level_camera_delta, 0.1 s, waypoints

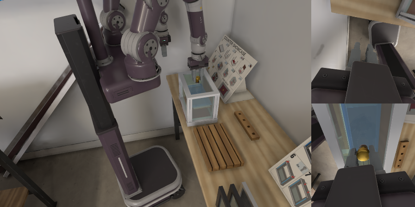R 158 585 887, -1 100 -1, 98 1 21, 28. L -9 550 1151, 0 100 0, 11 0 -99, 16. Base. Camera 813, -7 64 77, 99 12 0

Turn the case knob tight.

R500501500500530500472 L500500500500501500499 B500500500
